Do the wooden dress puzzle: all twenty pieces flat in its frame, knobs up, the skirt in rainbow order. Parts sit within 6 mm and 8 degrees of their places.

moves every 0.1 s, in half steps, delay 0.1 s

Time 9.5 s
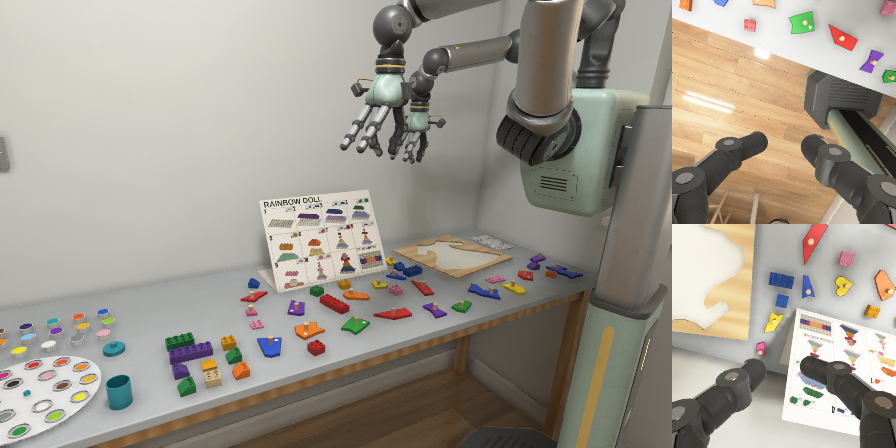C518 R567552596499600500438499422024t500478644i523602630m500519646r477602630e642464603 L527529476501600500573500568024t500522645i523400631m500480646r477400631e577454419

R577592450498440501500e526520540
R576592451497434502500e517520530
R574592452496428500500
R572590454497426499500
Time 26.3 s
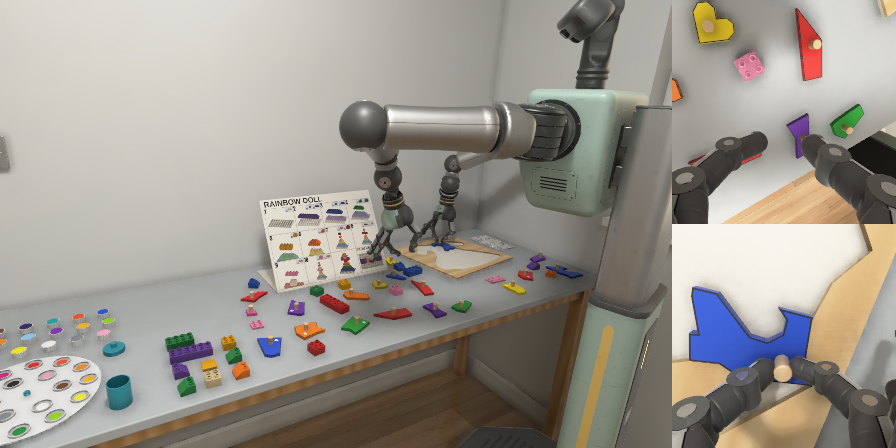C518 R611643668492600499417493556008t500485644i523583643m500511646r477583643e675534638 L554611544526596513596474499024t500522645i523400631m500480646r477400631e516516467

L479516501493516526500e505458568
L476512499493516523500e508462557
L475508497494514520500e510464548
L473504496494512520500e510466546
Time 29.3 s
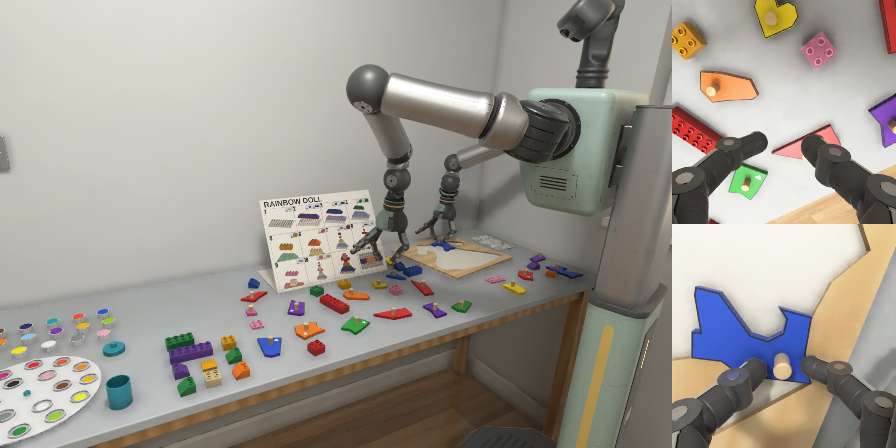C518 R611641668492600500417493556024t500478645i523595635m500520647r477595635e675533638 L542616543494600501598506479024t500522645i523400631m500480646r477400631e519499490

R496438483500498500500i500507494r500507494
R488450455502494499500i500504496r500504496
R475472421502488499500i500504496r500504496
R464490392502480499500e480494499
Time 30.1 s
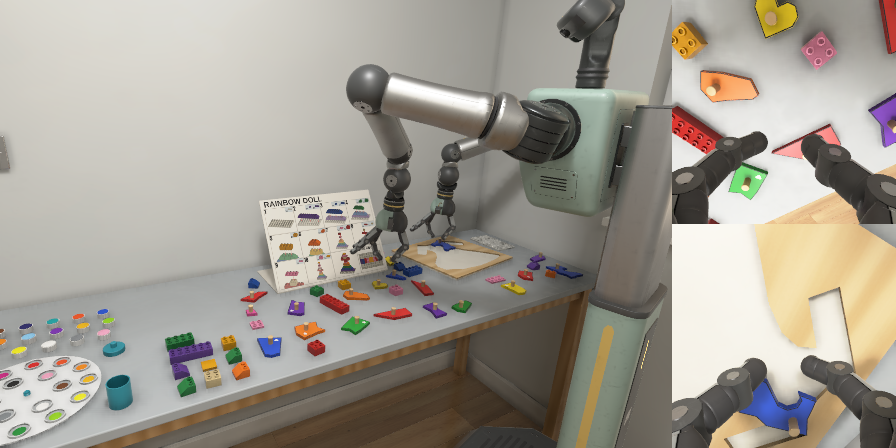C518 R600630636493600500407494536024t500478645i523599633m500520647r477599633e674526639 L542616543494600501598506479024t500522645i523400631m500480646r477400631e519499490

R461500376502468499500i500503498r500503498e434504483
R458498375503468501500
R459496377503468501500i500504496r500504496
R461496380502470499500
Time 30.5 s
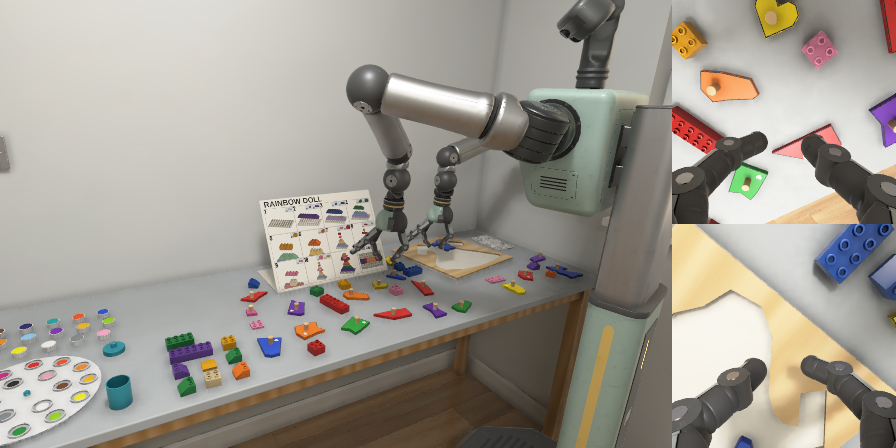C518 R591630610493600500401493512024t500478645i523600631m500520647r477600631e660527635 L541617543494600501598506479024t500522645i523400631m500480646r477400631e519499490

R463498379502474499500
R468500399500482500500e430504462
R477498427500488500500e449504469
R488498455500492500500e466506477
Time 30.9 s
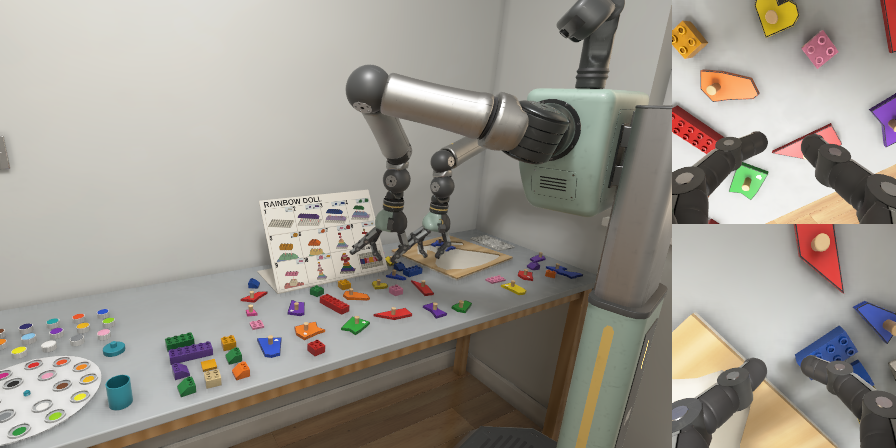C518 R583630586494600500400494495024t500478645i523603629m500520647r477603629e643529627 L541617543494600501598506479024t500522645i523400631m500480646r477400631e519499490

R497500476e482504487
R499498491
hold
hold
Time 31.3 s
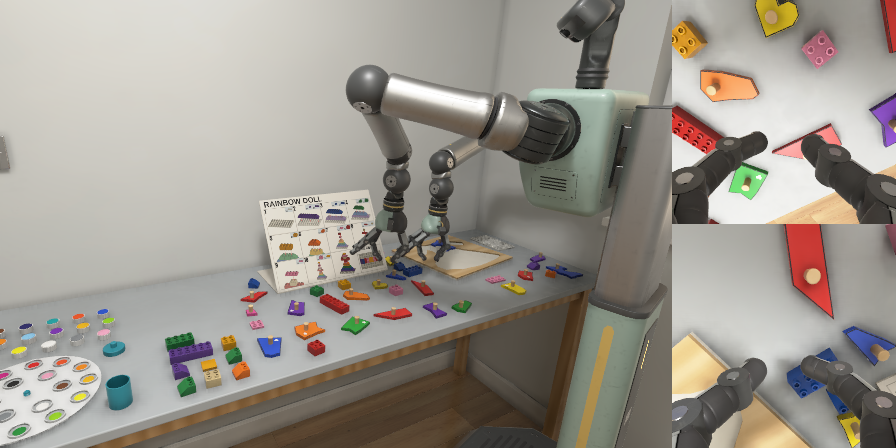C518 R581630581494600500400494493024t500478645i523603629m500520647r477603629e639530624 L541617543494600501598506479024t500522645i523400631m500480646r477400631e519499490

hold
B501502500
B503508500
B506516501
B510525501
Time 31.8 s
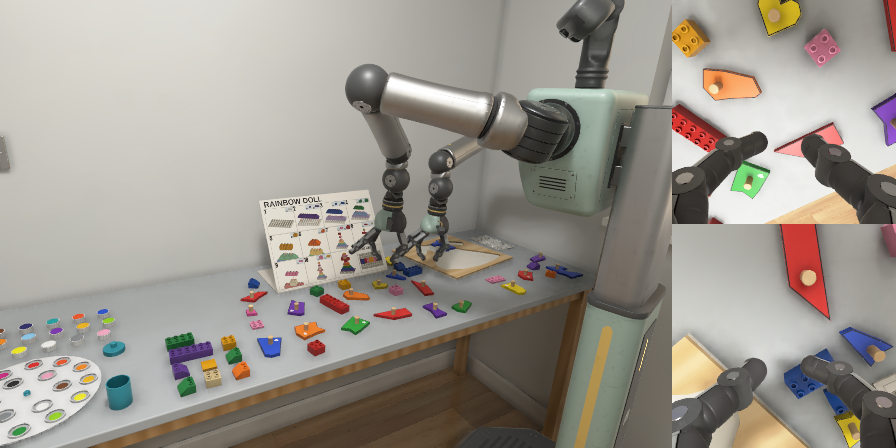C518 R580630581494600499400494493024t500478645i523603629m500520647r477603629e637529623 L540616542494600501598506479024t500522645i523400631m500480646r477400631e518499489

B513533501
B516539501
B518545501
B520550502
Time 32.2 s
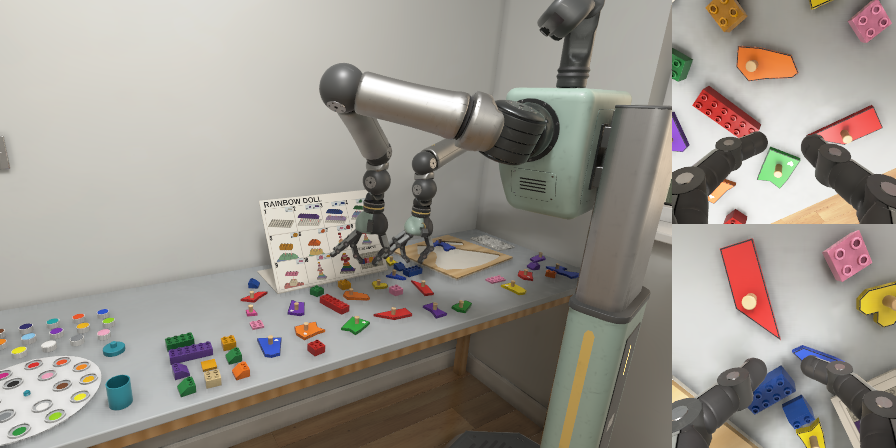C518 R564630574494600499400494492024t500478645i523603629m500520647r477603629e624530618 L524617536494600501598506479024t500522645i523400631m500480646r477400631e505499483

B522556502
B524560502
B525562502
B526564502
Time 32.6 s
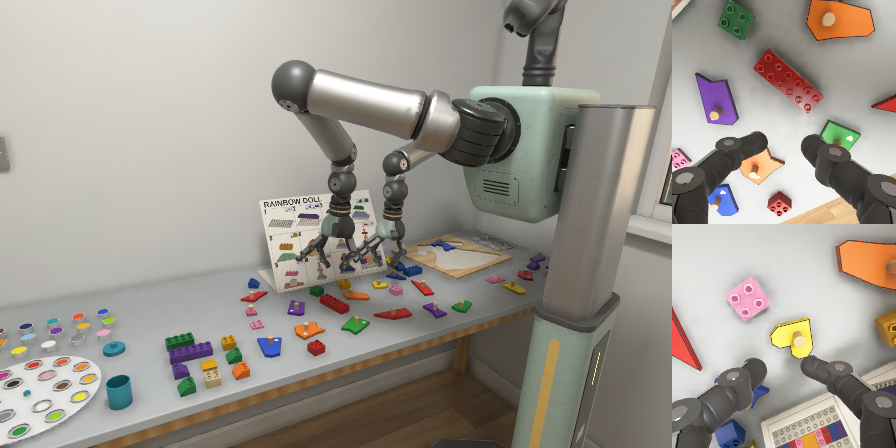C518 R539630564494600499401494492024t500478645i523603629m500520647r477603629e599530608 L499617525494600501598506480024t500522645i523400631m500480646r477400631e481499473

B526565502
B526565502
B525564502
B524561502
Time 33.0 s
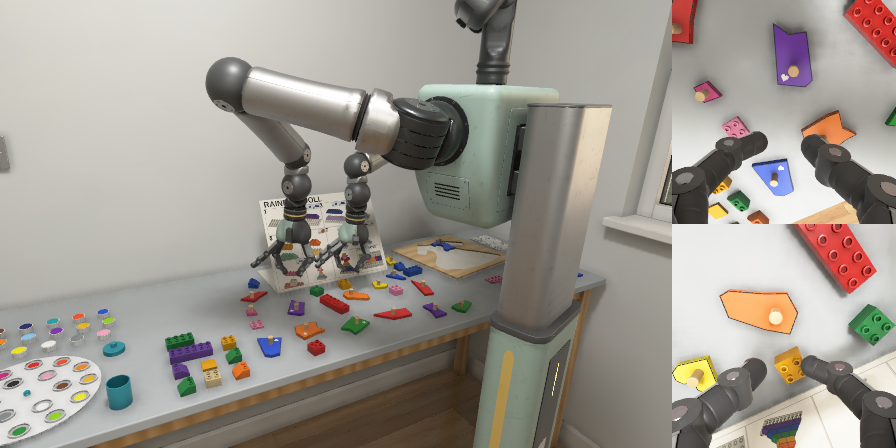C518 R510630552494600499401494491024t500478645i523603629m500520647r477603629e570530597 L471617513494600501598506480024t500522645i523400631m500480646r477400631e453499461

B523558502
B522555502
B520550501
B518544501
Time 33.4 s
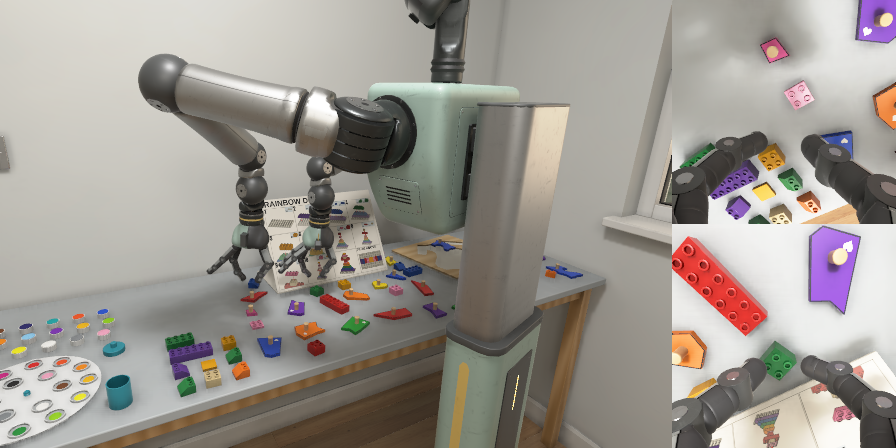C518 R485630541494600499401494491024t500478645i523603629m500520647r477603629e544529586 L445617502494600501598506481024t500522645i523400631m500480646r477400631e428499450

B515537501
B512531501
B509524501
B506515501
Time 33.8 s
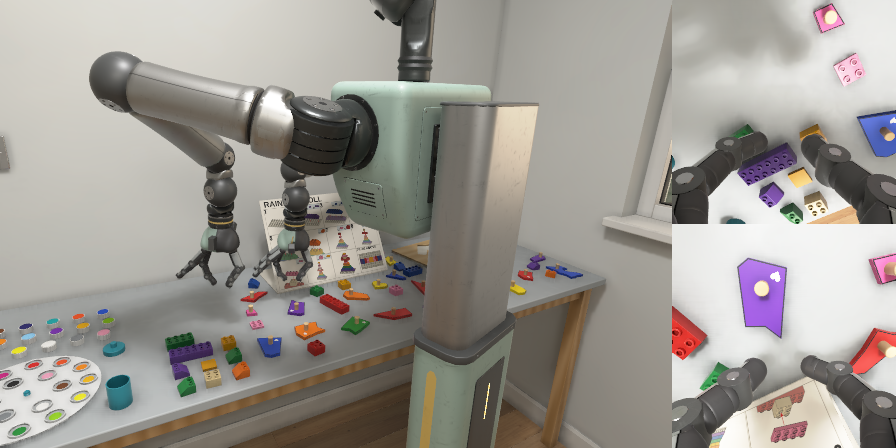C518 R469630535494600499401494490024t500478645i523603629m500520647r477603629e527529579 L430617495494600501598506481024t500522645i523400631m500480646r477400631e411499442

B503507500
hold
hold
hold
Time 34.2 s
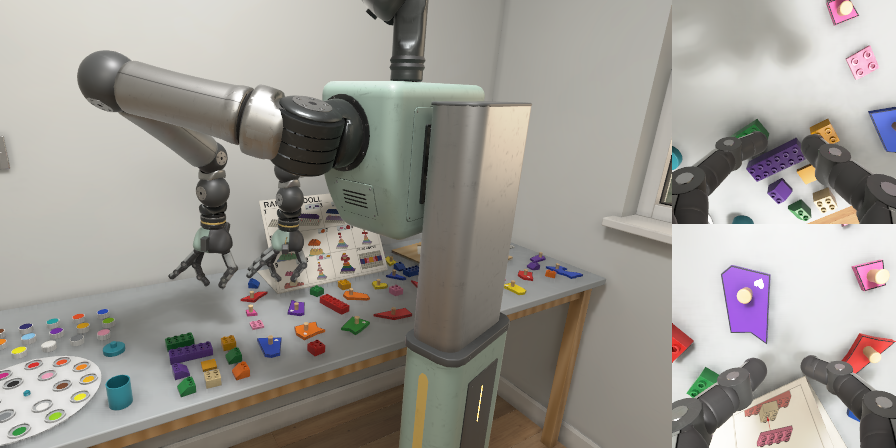C518 R467630534494600499401494490024t500478645i523603629m500520647r477603629e523529578 L427617494494600501598506481024t500522645i523400631m500480646r477400631e407499441

hold
hold
hold
hold
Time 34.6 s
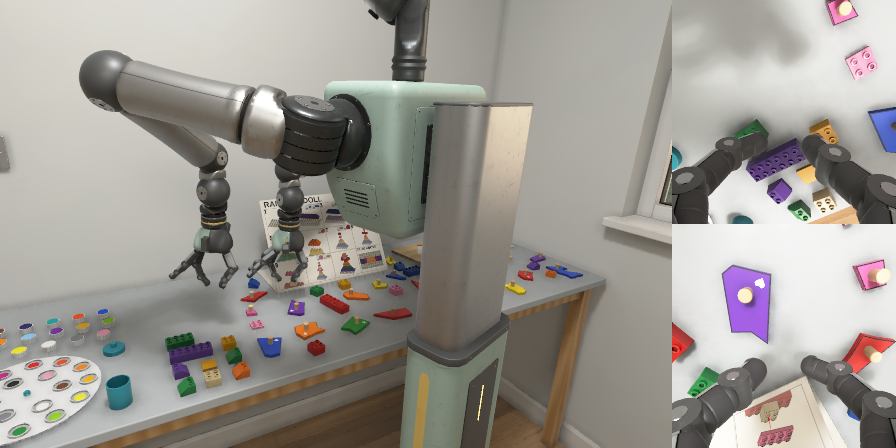C518 R466630533494600499401494490024t500478645i523603629m500520647r477603629e523529578 L427617494494600501598506481024t500522645i523400631m500480646r477400631e407499440

hold
R486500490500482500500 L494504483500484500500e492518477
R467504478500462500500 L482512461500468500500e486540452
R456506469500444500500 L473518446500448500500e482556428
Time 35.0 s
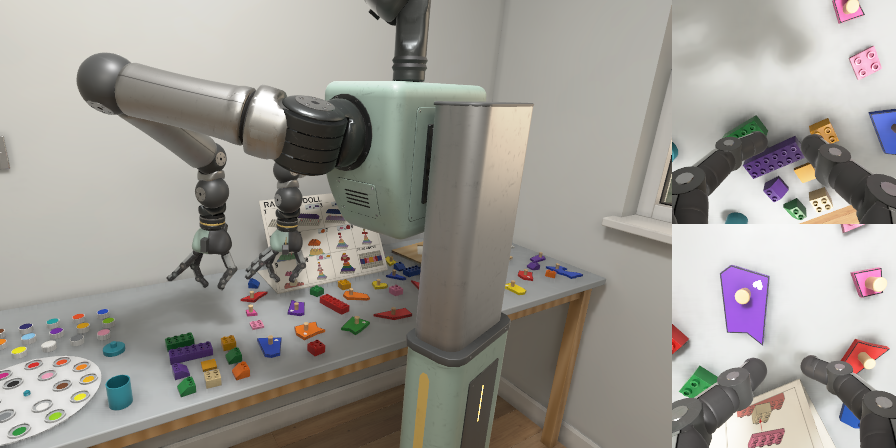C518 R464630532494600499402494481024t500478645i523603629m500520647r477603629e521529577 L426617492494600500599506489024t500522645i523400631m500480646r477400631e406500438

R455506467500432500500 L470520438500432500500e487564420
R457506470501426502500 L469520437498426501500e495550432
R459506474499424503500 L471518440499426503500
R460506475498424501500 L475516447499436503500
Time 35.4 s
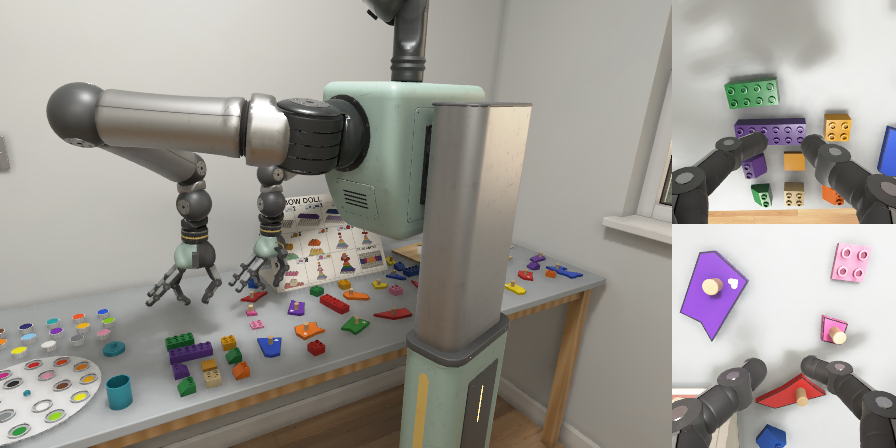C518 R454632525495600497424494436024t500478645i523603629m500520647r477603629e512528569 L419622479495600497592506538024t500522645i523400631m500480646r477400631e403512422

R461508473500426500500e454490446 L478514455500450500500
R461514473500434500500e460490445 L484510468500470500500
R463516476498446501500e465496449 L494504483500488500500
R479514485498466501500e475504464 L501500494
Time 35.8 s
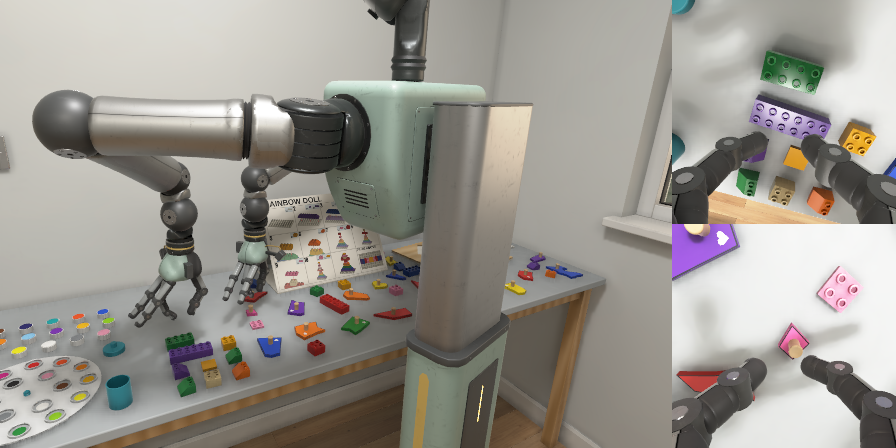C518 R445634519498600494466494406024t500478645i523603629m500520647r477603629e503525558 L414625470495600496576506565024t500522645i523400631m500480646r477400631e404515412

R491510494501484502500e490506480 L503498501
hold
hold
R504498500500500500500
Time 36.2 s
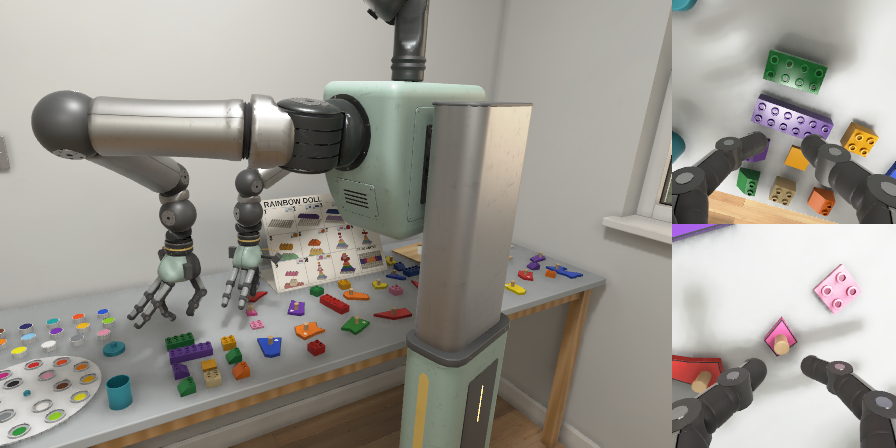C518 R443636518498600494477494403024t500478645i523603629m500520647r477603629e500526553 L414625470495600496576506565024t500522645i523400631m500480646r477400631e404515411

hold
hold
hold
hold
L504496502
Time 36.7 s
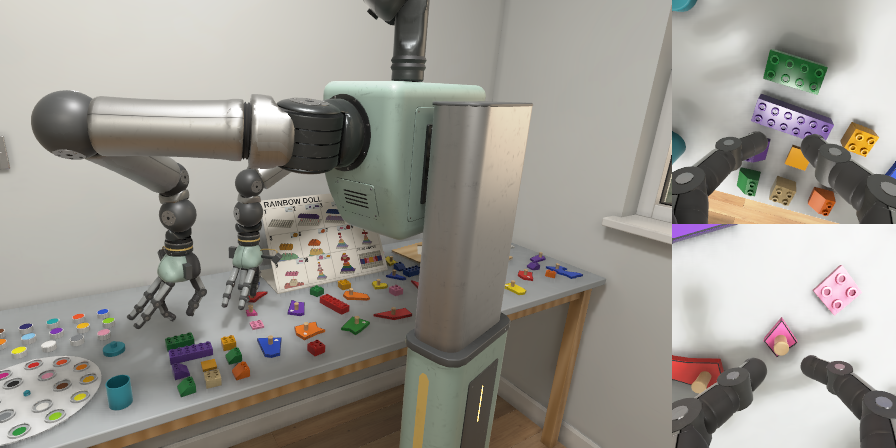C518 R443636518499600494477494403024t500478645i523603629m500520647r477603629e500526553 L414625470495600496576506565024t500522645i523400631m500480646r477400631e404515411

hold
hold
hold
R502504499
R503512498
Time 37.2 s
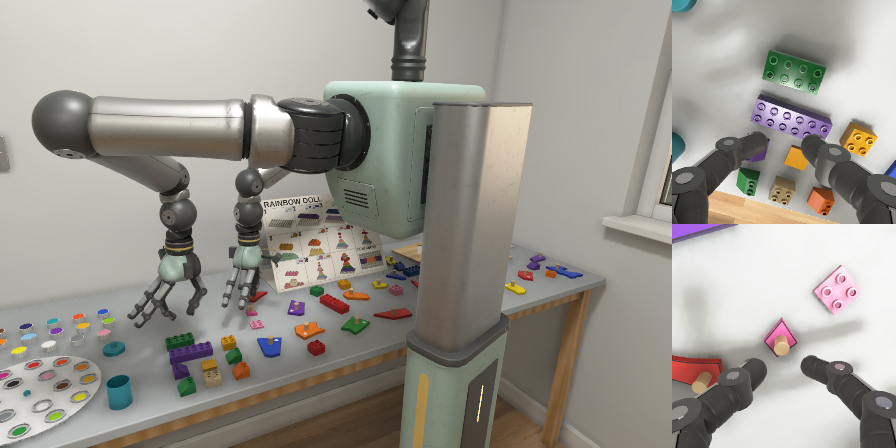C518 R443636518498600494477494403024t500478645i523603629m500520647r477603629e500526553 L414625470495600496576506565024t500522645i523400631m500480646r477400631e404515412

R503518498
R504520500
R504522500
R503522498
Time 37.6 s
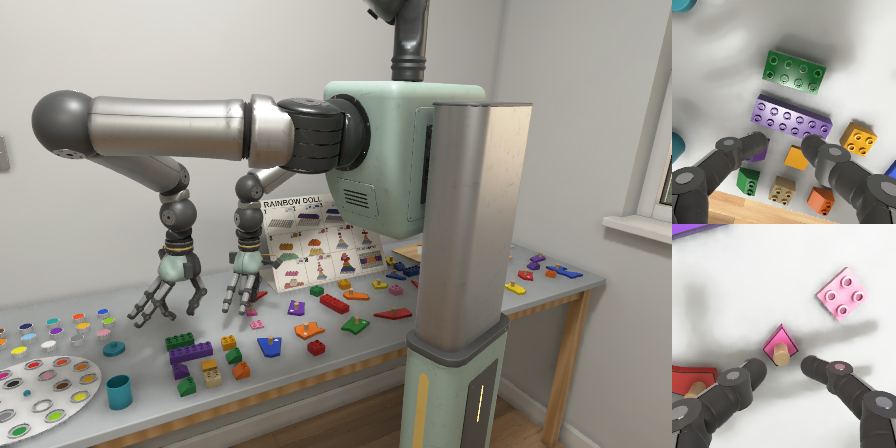C518 R443641518499600494477494403024t500478645i523603629m500520647r477603629e500528552 L414625470495600496576506565024t500522645i523400631m500480646r477400631e404515412

R502520499
R503514501
R503506501
hold
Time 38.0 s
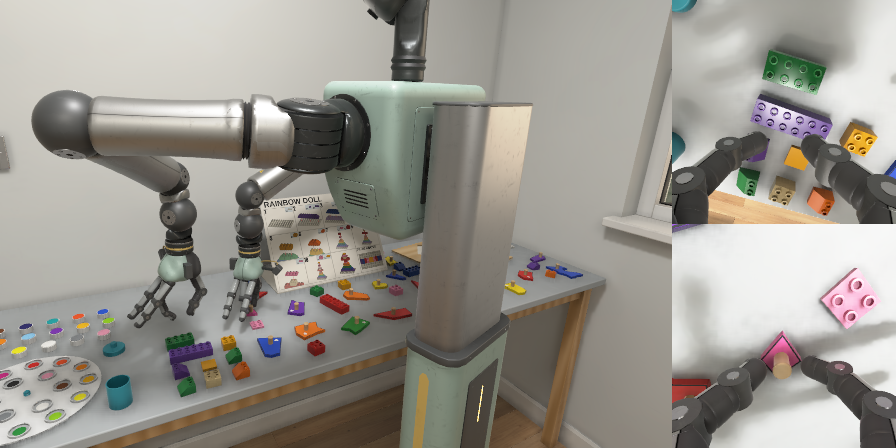C518 R443645518499600494477494403024t500478645i523603629m500520647r477603629e500532551 L414625470495600496576506565024t500522645i523400631m500480646r477400631e404515412

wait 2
Rt500504500m500497500
Rt500506500m500495500
hold
Rt500506500m500495500
Rt500506500m500495500
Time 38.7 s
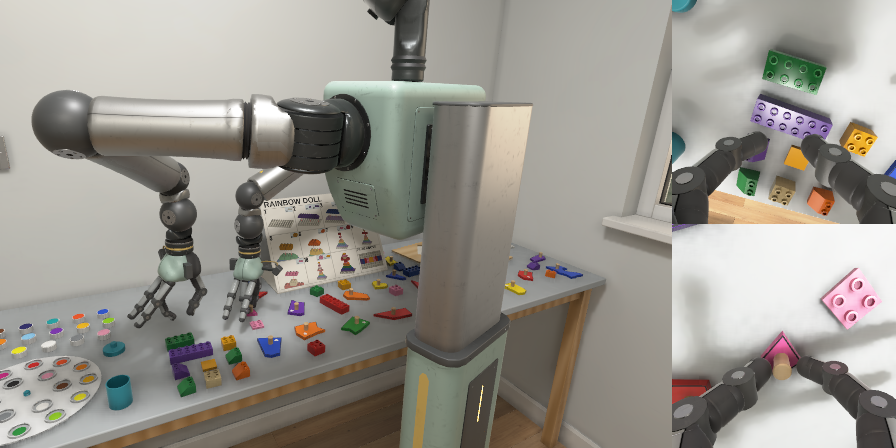C518 R443645518498600494477494403016t500482645i523603629m500516647r477603629e500532551 L414625470495600496576506565024t500522645i523400631m500480646r477400631e404515412

Rt500506500m500495500
Rt500501500m500499500
Rt500503498i500498502m500494497r500498502
Rt500505497i500495504m500491496r500495504
Ri500494505r500494505
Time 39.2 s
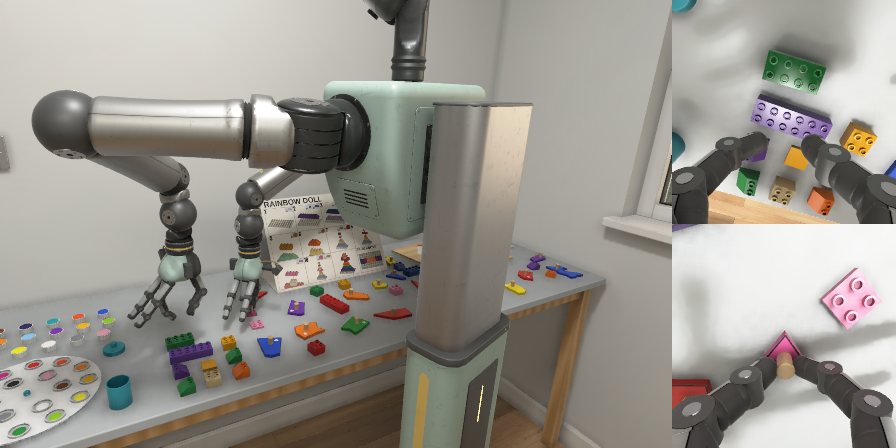C518 R443645518498600494477494403009t500486645i523603629m500513647r477602629e500532551 L414625470495600496576506565024t500522645i523400631m500480646r477400631e404515412

R504488500t500506498i500494505m500492497r500494505
R504468500i500494505r500494505
R509444503i500493505r500493505
R523426509498498501500i500493505r500493504
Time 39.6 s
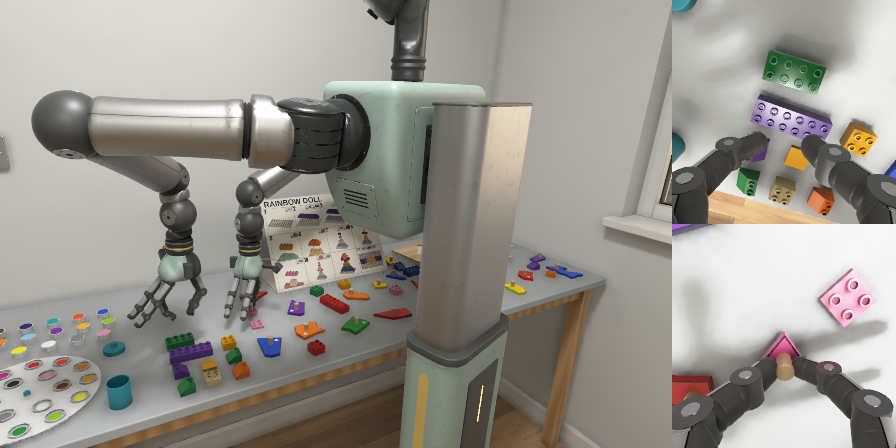C518 R443642518498600494477494403008t500487645i523596635m500512646r477596635e500530552 L414625470495600496576506565024t500522645i523400631m500480646r477400631e404515412

R549430525498494501500i500493504r500493504e531446556
R583452544500490500500i500493504r500493504e551454572
R606478558499490498500e568468580
R612494564499490498500i500495503r500495503
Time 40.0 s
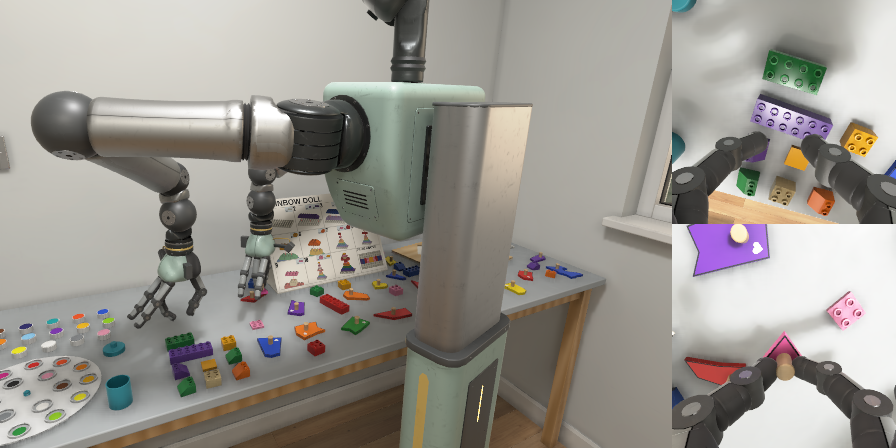C518 R453629523498600494481494402008t500487645i523587640m500512646r477587640e508519564 L414625470495600496576506565024t500522645i523400631m500480646r477400631e404515412

R613502565499490498500
R610502567500492500500 L502498499
R608504568500492500500e594486561
R606502570499492498500e595484551
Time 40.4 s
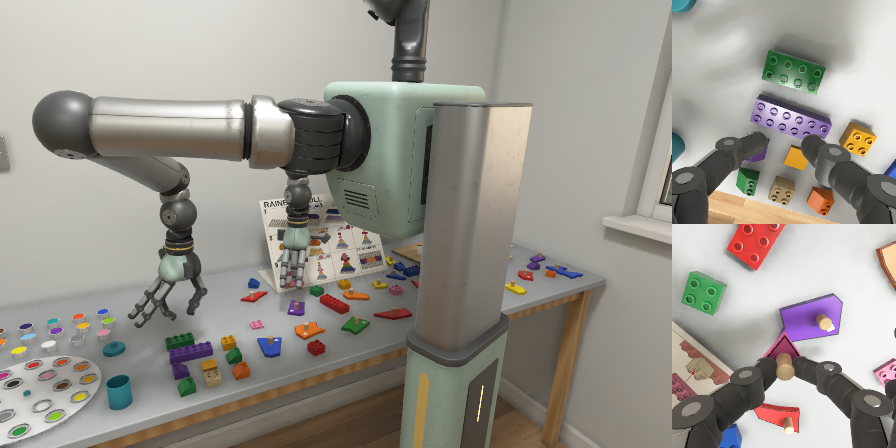C518 R477629538499600494488494401008t500487645i523582643m500512646r477583643e527516581 L414625471495600496576506565024t500522645i523400631m500480646r477400631e404515411

R605500571499494498500e611498550
R606500572500494500500e623512544
R604498573500494500500e635516537
R602496574500494500500e637514524
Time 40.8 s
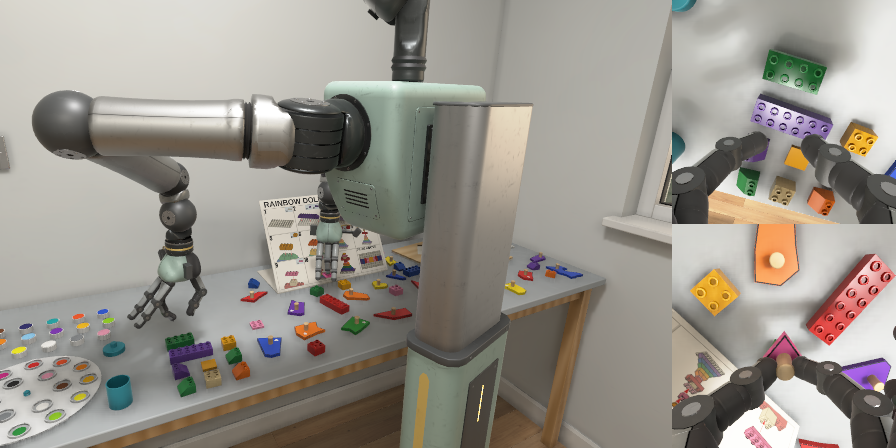C518 R500629553499600493493493400008t500487645i523582643m500512646r477582643e551515592 L414625470495600496576506565024t500522645i523400631m500480646r477400631e404515411

R602496574e641516512
R601492576502498499500e636512501
R602490574
R600488574e630506476 Le499500506
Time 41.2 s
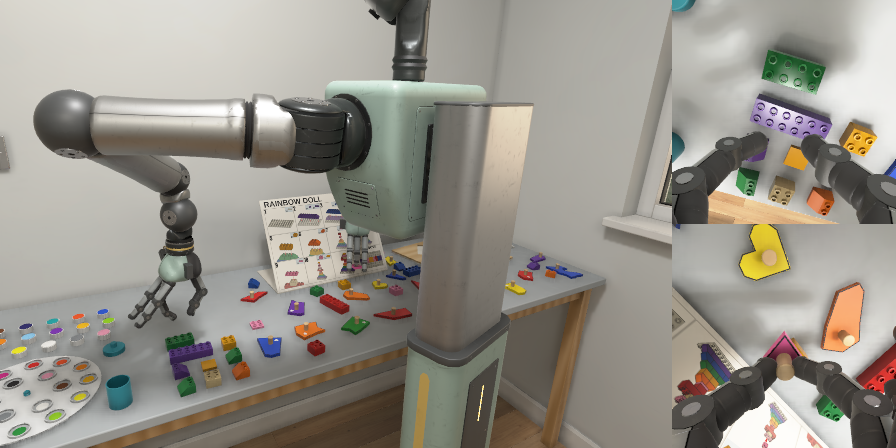C518 R522628570499600493496493400008t500487645i523582643m500512646r477582643e582518595 L415625470495600496576506565024t500522645i523400631m500480646r477400631e404515411

R601488576e622510467
R602488577503500501500e612506459
R599488577501502502500e600504455
R598492579501502502500e583504456
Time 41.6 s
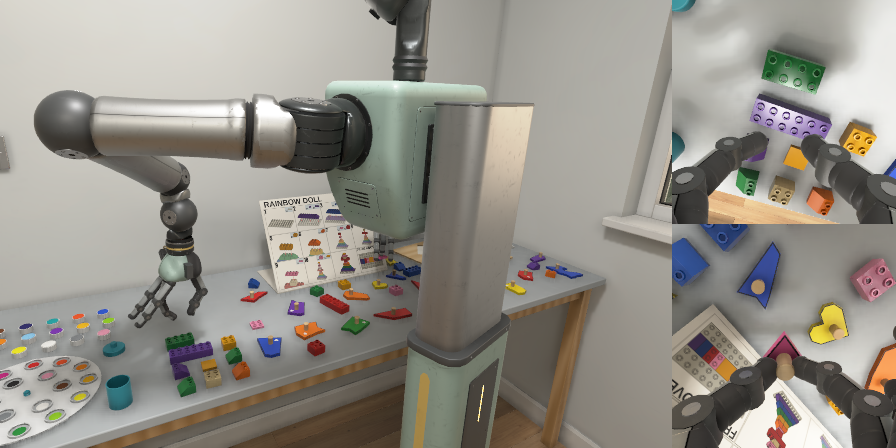C518 R544626587499600494496494400008t500487645i523582643m500512646r477582643e610519588 L415625470495600496576506565024t500522645i523400631m500480646r477400631e404515411

R597498580e568504458
R598500582504500502500e556506462
R598500579
R599502577503498501500
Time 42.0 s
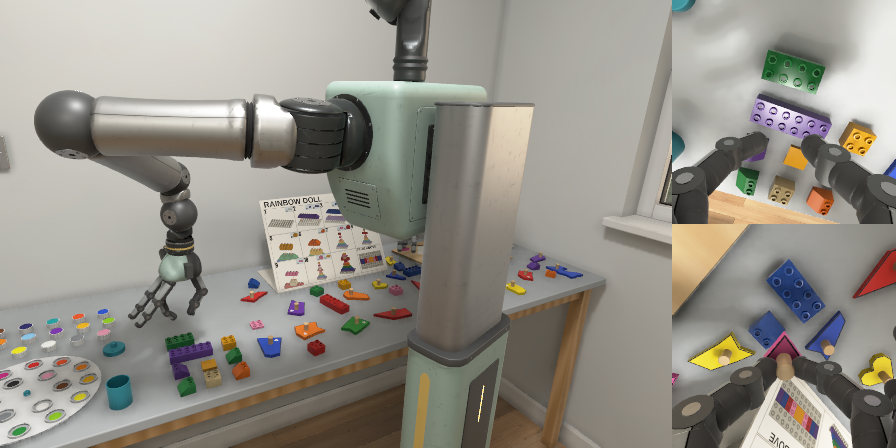C518 R565625604497600495495494400008t500487645i523582643m500512646r477582643e626520578 L415625471495600496576506565024t500522645i523400631m500480646r477400631e404515411

R601502576503498501500
R600502574504498500500
R601500573506496498500
R601498573509496499500
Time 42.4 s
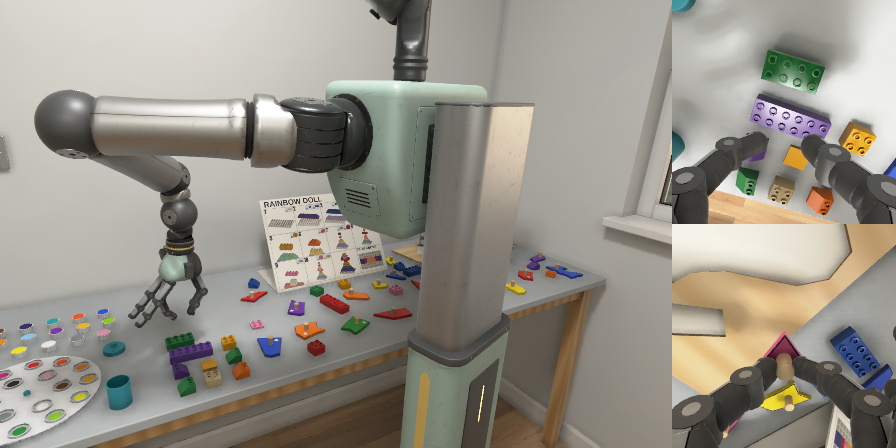C518 R588626621496600496497496400008t500487645i523582643m500512646r477582643e632521573 L415625471495600496576506565024t500522645i523400631m500480646r477400631e404515411

R603498572513494499500
R602500570519490500500
R599508569516484499500
R596520572511474498500
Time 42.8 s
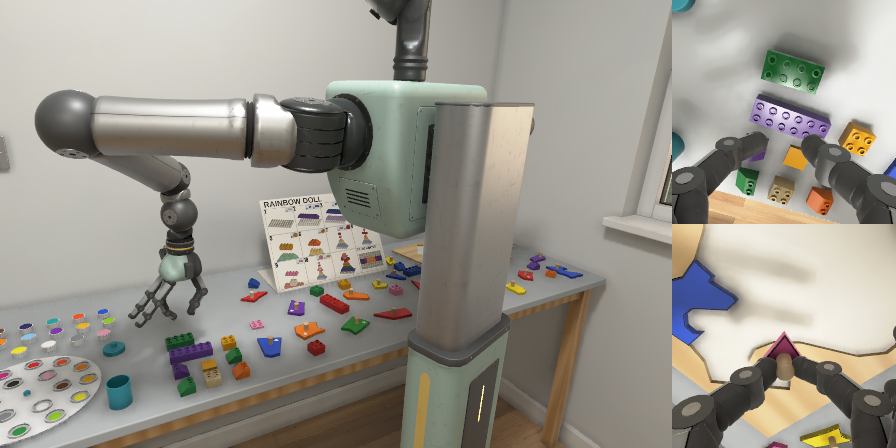C518 R610626637496600504502505400007t500487645i523582643m500512646r477582643e635521571 L415625471495600496576506565024t500522645i523400631m500480646r477400631e404515412

R569528560501472494500
R537528538488482493500
R514524522478490492500 L499500498500498500500
R505518516478494492500e377546560
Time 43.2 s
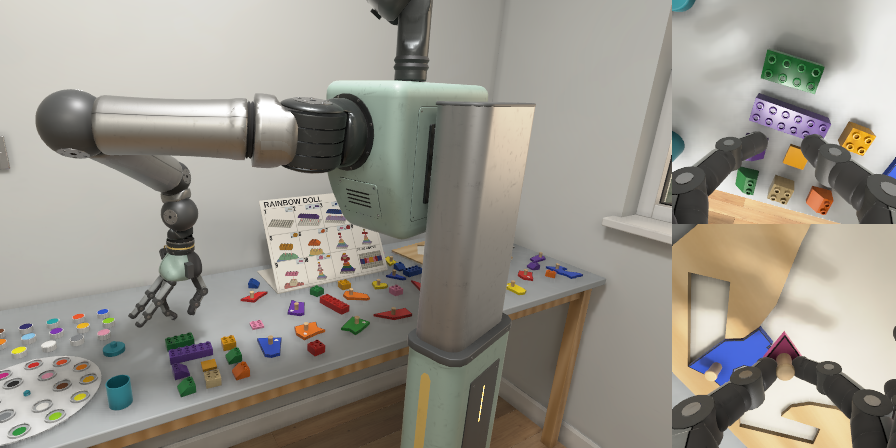C518 R625632650498600504519504402007t500487645i523582643m500512646r477582643e623524580 L415625471495600496576506565024t500522645i523400631m500480646r477400631e404515412

R502510511e418542536
R499504503e469524511
Re492510503
hold
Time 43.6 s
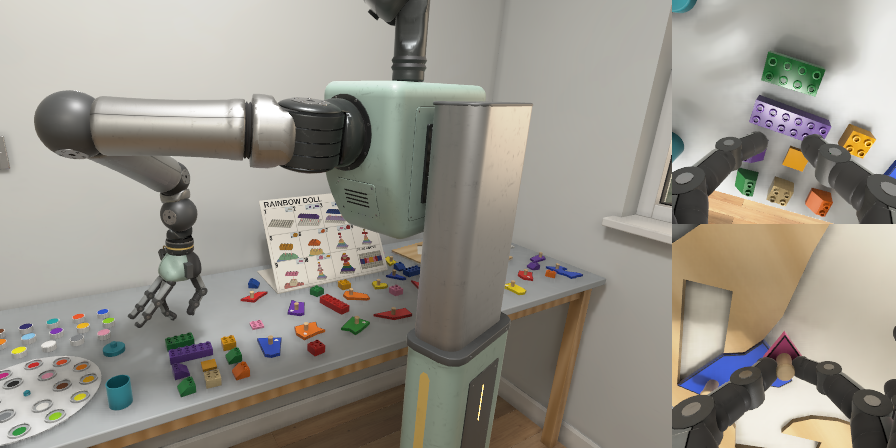C518 R626635652501600494522494403007t500487645i523582643m500512646r477582643e606532588 L414625471495600496575506566024t500522645i523400631m500480646r477400631e404515412

R501498497
hold
hold
R501502497500502500500
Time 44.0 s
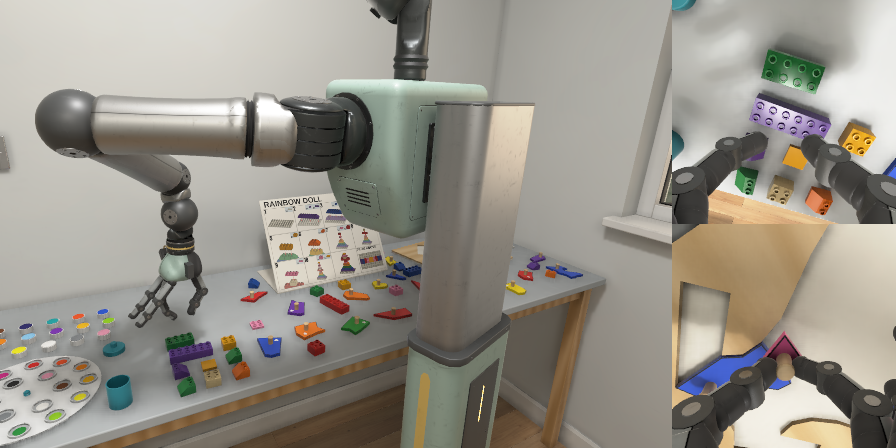C518 R626635652501600494521494403007t500487645i523582643m500512646r477582643e606532588 L415625471495600496575506566024t500522645i523400631m500480646r477400631e404515412

R501508497502504499500
R501514497
R501518497
R499520498
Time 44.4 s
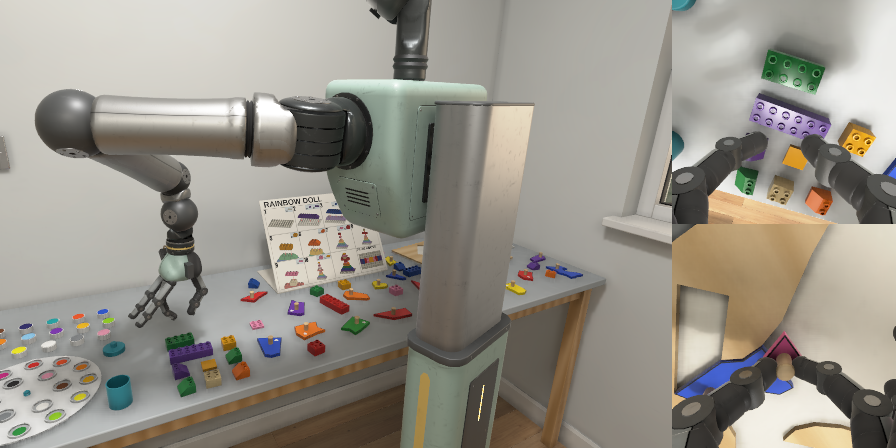C518 R626638652501600495520494402007t500487645i523582643m500512646r477582643e605533588 L415625471495600496575506566024t500522645i523400631m500480646r477400631e404515412

R499518498e488520500
R501512497e491514501
R500506496e493512500
R501504497e491510501
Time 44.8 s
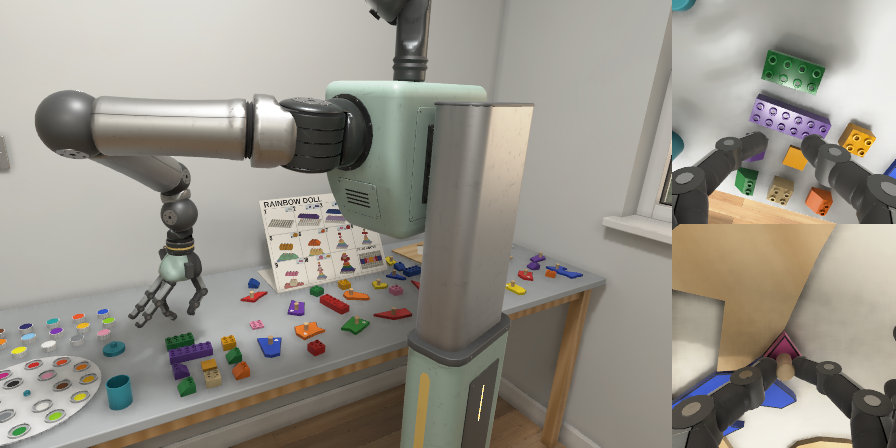C518 R626642653502600494520494402007t500487645i523582643m500512646r477582643e603537588 L415625471495600496575506566024t500522645i523400631m500480646r477400631e404515412

R500502500e489510502
R498500501e489510502
R499502498e491510504
R499500498e492506503
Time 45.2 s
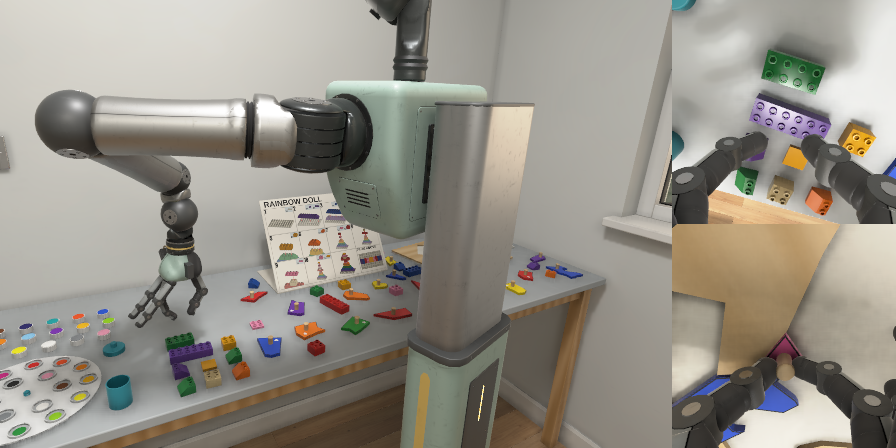C518 R626643653502600495520494402007t500487645i523582643m500513646r477582643e602539588 L415625471495600496575506566024t500522645i523400631m500480646r477400631e404515412

Re494504502
hold
hold
R501498497500500500500t500502499m500496499
Rt500499500m500499500
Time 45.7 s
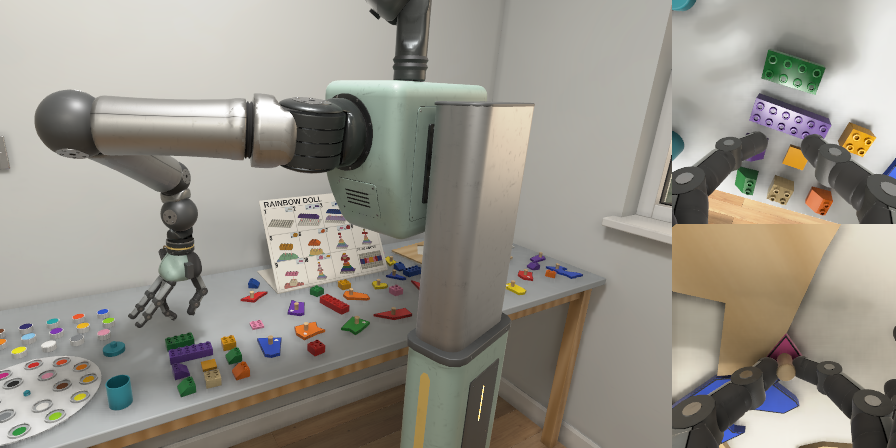C518 R626643653501600495520494402007t500488645i523582643m500513646r477582643e602539588 L415625471495600496575506566024t500522645i523400631m500480646r477400631e404515412

Rm500501500
Rt500499500
Rt500499500m500501500
Rt500498500
Rt500494500i500501499m500505500r500501499
Rt500490500i500511494m500506500r500511494
Rt500490500i500514492r500515491
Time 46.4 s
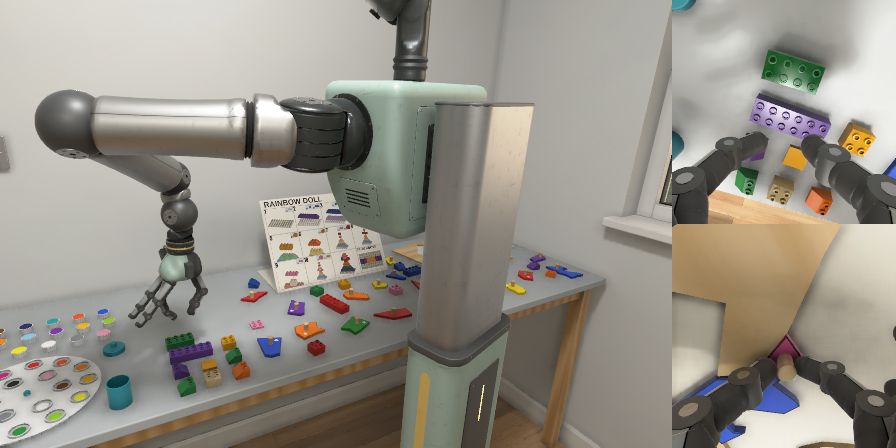C518 R626643653501600494520494402013t500485645i523582643m500516647r477582643e601540588 L415625471495600496575506566024t500522645i523400631m500480646r477400631e404515412

Rt500491500i500513491m500502500r500515490
R498498497i500509492r500510492
Ri500508493
R499488498i500508493r500504497
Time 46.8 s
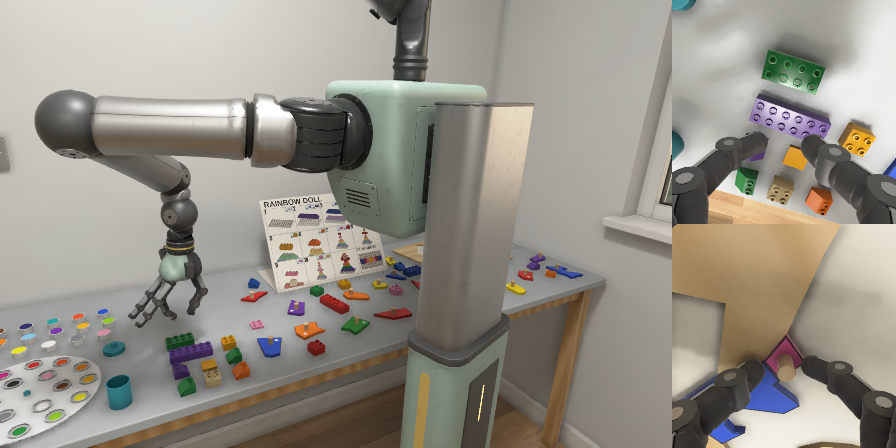C518 R626643653501600494520494402027t500476644i523595635m500520647r477599633e602540588 L415625471495600496575506566024t500522645i523400631m500480646r477400631e404515412

R501468497
R498448494t500502501i500504496
R490436488t500504501i500504496
R472446471500502500500t500504500r500502498
